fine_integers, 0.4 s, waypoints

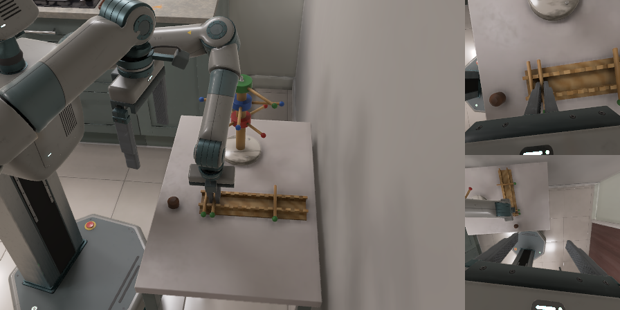R 498 -157 482, 0 0 -100, 0 -100 0, 128. L 537 102 26, -6 23 -97, 98 22 0, 8. Base. Camera 861 -749 1082, -22 69 -69, 95 30 0
49820,-15687,48240,-31416,-3,30,12800,53680,10245,2624,-18375,-22974,-2208,816,0,0,0

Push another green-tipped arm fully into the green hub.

49822,-15673,48242,-31419,3,21,12800,50499,16209,17091,-21988,-19801,-2666,16,-6,2,1
